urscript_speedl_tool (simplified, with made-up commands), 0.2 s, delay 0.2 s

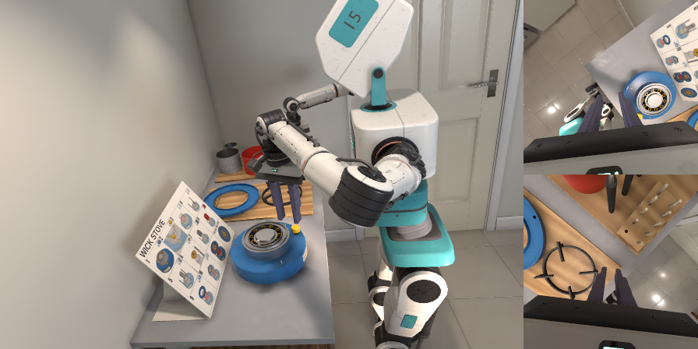R 50 700 1478, 0 100 -1, 90 1 43, 20. L -20 522 757, 1 100 1, -85 0 53, 37. Base. Camera 829, -8 45 89, 98 18 0

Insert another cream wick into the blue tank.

right: speedl(in_tool([0.133, 0.133, 0.052, 0.00, 0.00, 0.00]), a=5)
right: rq_move(215)
left: speedl(in_tool([0.000, 0.000, 0.000, 0.00, 0.00, 0.00]), a=5)
left: rq_move(182)
set_base([0.000, 0.000, 0.00])
